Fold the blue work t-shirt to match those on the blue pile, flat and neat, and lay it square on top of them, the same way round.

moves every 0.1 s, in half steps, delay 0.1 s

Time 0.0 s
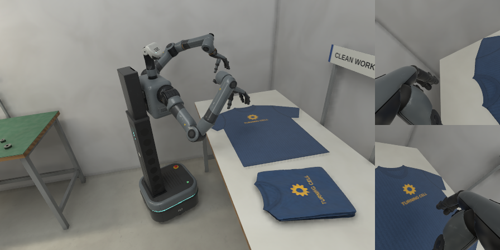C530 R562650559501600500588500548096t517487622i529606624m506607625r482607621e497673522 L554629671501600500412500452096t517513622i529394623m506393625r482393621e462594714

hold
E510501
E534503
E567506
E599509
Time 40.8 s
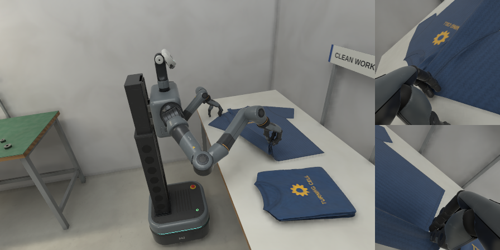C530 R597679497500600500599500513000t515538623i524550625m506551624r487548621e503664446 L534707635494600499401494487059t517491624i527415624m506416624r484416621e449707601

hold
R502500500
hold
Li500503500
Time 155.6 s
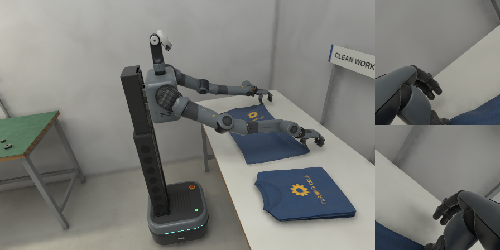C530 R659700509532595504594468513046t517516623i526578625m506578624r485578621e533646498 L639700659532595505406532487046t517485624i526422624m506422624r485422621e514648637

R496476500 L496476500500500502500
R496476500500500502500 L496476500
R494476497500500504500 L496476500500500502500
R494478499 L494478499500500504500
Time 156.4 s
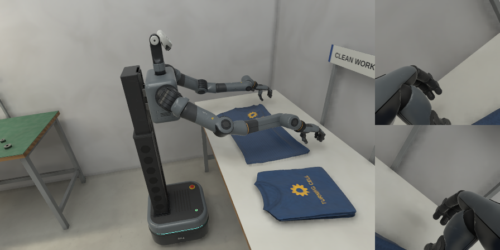C530 R657691509529596504595471513046t517516623i526578625m506578624r485578621e532647492 L637691658529595504405530487046t517485624i526422624m506422624r485422621e512649641

hold
R484498498500500502500t500503500i500499500r500498500 L484496498500500504500t500498500r500502500
R466494496500500504500t500507500i500497500m500498500 L466492496499500506500t500493499i500503500m500502500
R455492492499500506500t500502500i500499500m500499500e472524452 L454492494499500506500t500498500i500501500m500501500
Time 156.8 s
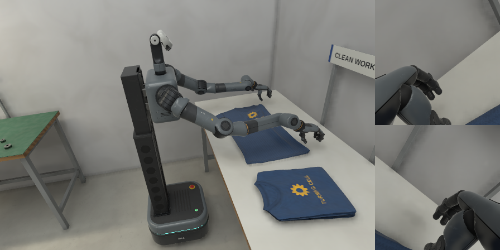C530 R655691509528596503595472513044t517517623i526578625m506578624r485578621e531648491 L635691658527596504405528487045t517484624i526422624m506422624r485423621e511650642

R451490492501498508500t500506500i500496500m500497500 L448492494497500506500t500494500i500503500m500502500
R446494493501498508500t500498500i500499500m500499500 L444492493497500508500t500502500i500501500
R442496493499500508500 L440494493499500508500t500502500
R438498492499500510500i500501500m500501500 L436496492499498508500i500499500e450522526
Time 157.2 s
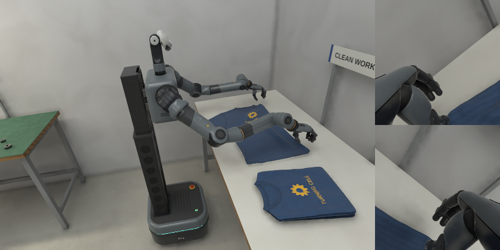C530 R643689507523597503596477513038t517520624i526575625m506575624r485577621e523653480 L623689657523597503404523487039t517480623i526425624m506424624r485424621e501657647

R435496490499498510500t500498500i500501500 L433496490499498510500
R433498490499498510500 L431498491499500510500
R431500489499500510500 L429500491497500510500
R431500489499500510500 L427500491497500510500
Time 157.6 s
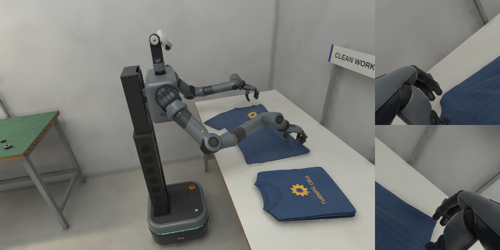C530 R629689505517599502598483514042t517518624i526576625m506576624r485577621e514657472 L608689655517599503403517486042t517482623i526424624m506424624r485424621e489663652

R431502491499498510500 L429502489499500510500
R433506490501498510500 L429508489499500510500
R433512490501500510500 L431512491499498510500
R435518492499500508500 L433516492499498508500
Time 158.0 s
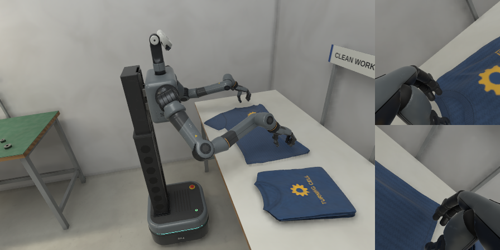C530 R613690503510599502598489515042t517518624i526576625m506576624r485577621e504660464 L592690652511599502402511485042t517482623i526424624m506424624r485424621e477667655

R438520492499500508500 L435520490497500508500
R441522491499500508500 L437522490497500508500
R445522491499500508500 L442522493499500508500
R448522494499498508500 L446524493499500508500
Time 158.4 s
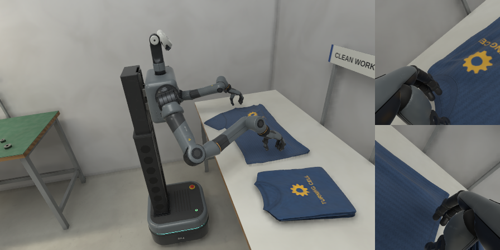C530 R599694501505600501599495515042t517518624i526576625m506576624r485577621e494662459 L577694650506600501401506484042t517482623i526424624m506424624r485424621e465670656

R454522494499498506500 L452524494
R461522493500500504500 L458520495500500504500
R468518496500500504500 L466516496500500504500
R480510498 L480510498
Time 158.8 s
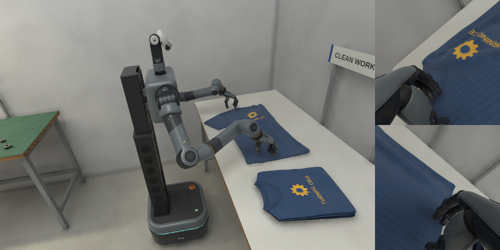C530 R590699500501600500599498516042t517518624i526576625m506576624r485577621e485663457 L567699649502600501401502484042t517482623i526424624m506424624r485424621e455671655

L494504499
hold
hold
hold
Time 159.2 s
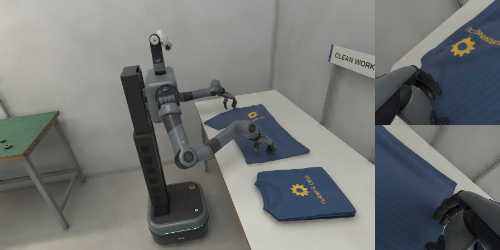C530 R588700500501600500599499516042t517518624i526576625m506576624r485577621e483664456 L565700649501600500401501484042t517482623i526424624m506424624r485424621e453671655

R500506500 L500506498
R500514498 L500514496
R498520498 L501520494
R498520498 L501522494
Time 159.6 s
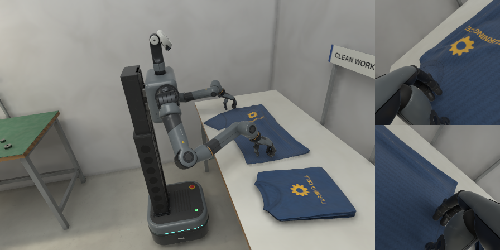C530 R588702499501600500599499516042t517518624i526576625m506576624r485577621e483664456 L566702648501600500401501484042t517482623i526424624m506424624r485424621e453671655

R500518498 L501518494
R500514498 L499514494
R500508498 L499510496
hold
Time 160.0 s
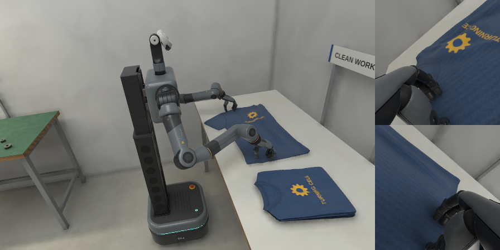C530 R588705499500600500599499516042t517518624i526576625m506576624r485577621e482665457 L565706647501600500401501484042t517482623i526424624m506424624r485424621e452672653

hold
hold
R498506500 L500506502
R498512500 L500512500
R500510500 L500510500
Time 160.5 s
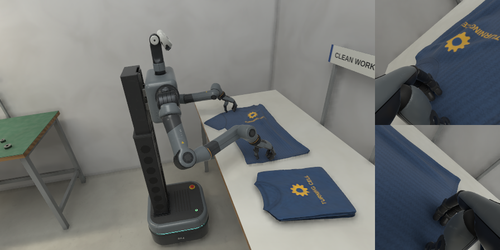C530 R588706499501600500599499516042t517518624i526576625m506576624r485577621e482665457 L565707647501600500401501484042t517482623i526424624m506424624r485424621e452672653

hold
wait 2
R504502500t500503500i500498500m500497500r500496500 L504502500t500498500i500502500m500502500r500504499
R506504503t500505500i500495500m500495500r501494500 L506504501t500495500i500504500m500505500r501506499
R508504503r501494499 L508504501i500504500
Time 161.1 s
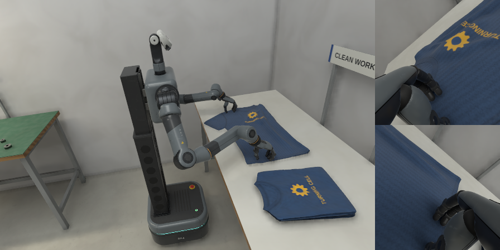C530 R588707499501600500599499516041t517518624i526575625m506575624r485576621e482665457 L566707647501600500401501484041t517482623i526424624m506425624r485425621e452673653

R508504501t500505500i500495500m500495500r501494499 L508504501t500496500i500504500m500504500r500505500
R508504501t500504500i500495500m500495500r500494500 L508504501t500496500i500504500m500504500r500504500
R508504501t500504500i500495500m500496500 L508504501i500504500m500504500r500504500
R508504501t500505500i500495500m500496500r500495500 L508504501t500496500i500504500m500504500r500504500
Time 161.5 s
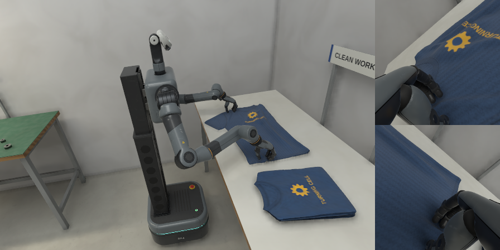C530 R590707499501600500599499516030t517522624i526569625m506569624r486568621e484665458 L567707647501600500401501484031t517478623i526430624m506431624r485432621e454673653

R506504501t500505500i500495500m500496500r500495500 L508504501t500496500i500504500m500504500r500504500
R506504501t500505500i500495500m500496500r500495500 L508504501t500496500i500504500m500504500r500504500
R508504501t500505500i500495500m500496500r500495500 L508504501t500495500i500504500m500504500r500504500
R508504501t500506500i500495500m500496500r500495500 L508504501t500495500i500504500m500504500r500504500
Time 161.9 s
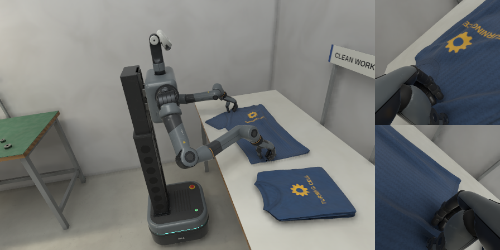C530 R591707499501600500599499516020t516527624i525563625m506564624r486562621e485665458 L569707648501600500401501484022t516474624i525435624m506436624r486436621e455673653

R508502501t500506500i500495500m500496500r500495500 L508502501t500495500i500504500m500504500r500504500
R508502501t500506500i500495500m500496501r500495500 L508502501t500495500i500504500m500504500r500504500
R508502501t500506500i499495500m500496501r500495500 L508502501t500495500i500504500m500504500r500504500
R506502501t500507500i499494500m500495500r500494500 Lt500495500i500504501m500504501r500504500
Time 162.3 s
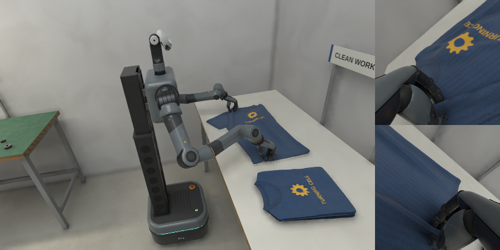C530 R592707500500600500599500516009t516532624i524557625m506559625r487555621e486665459 L570707648501600500401501484012t517469624i525440624m506441624r486441621e457672653

Rt501507500i499494500m500494500r501494500 L502500500t500494500i500504501m500504501r500504500
R502500500t501508499i499493499m500494500 Lt500494500i500505500m500505500r500504500
Rt501504499m500494500 Lt500494499i499507499m500506499r500505500
Rt501507498i500496499m500498499 Lt500493499i499507499m500506499r500505500
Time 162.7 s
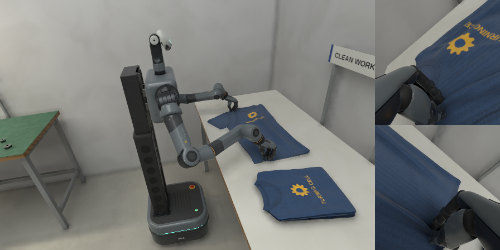C530 R593707500501600500599499516001t516536625i524553626m506553626r487549621e487665459 L571707648501600500401501484003t516465624i524445625m506445625r487446621e457672653

Rt501515496i499493498m500496498 Lt500497499i499507498m500506499r500505500
Rt502522493i499490496m500495497 Lt501491498i500505498m500503499
Rt503526491i499487495m500493496 Lt502483495i499509497m500505497
L500502500t503476492i499512495m500507496
